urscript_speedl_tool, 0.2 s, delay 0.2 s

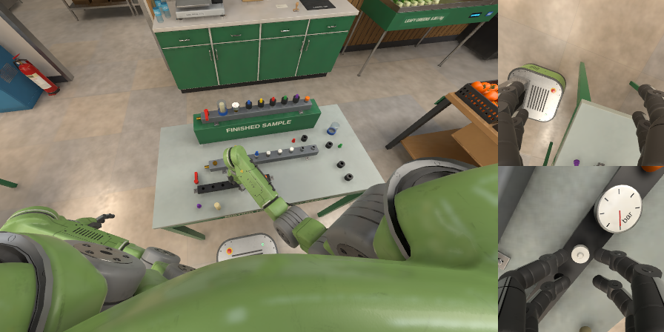R -48 782 320, 1 100 0, 74 -1 -67, 28, tips 18 -22 147, 18 22 147, -18 22 147, -18 -22 147. L -521 671 60, 0 100 0, -50 0 87, 126, tips 18 74 147, 18 -74 147, -18 -74 147, -18 74 147. Base. Head -10 62. Camera 1639, 0 88 47, 100 0 0

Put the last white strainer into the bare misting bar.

speedl(in_tool([0.000, 0.000, 0.000, 0.00, 0.00, 0.00]), a=5) # right
rq_move(248) # right
set_thumb([0.000, 0.012, -0.005]) # right
set_index([0.000, -0.026, -0.010]) # right
set_middle([0.000, -0.022, -0.010]) # right
set_ring([0.000, 0.022, -0.010]) # right
speedl(in_tool([0.000, 0.000, 0.000, 0.00, 0.00, 0.00]), a=5) # left
rq_move(0) # left
set_thumb([0.000, 0.000, 0.000]) # left
set_index([0.000, 0.000, 0.000]) # left
set_middle([0.000, 0.000, 0.000]) # left
set_ring([0.000, 0.000, 0.000]) # left
set_base([0.000, 0.000, 0.00])
set_head([0.00, 0.00])
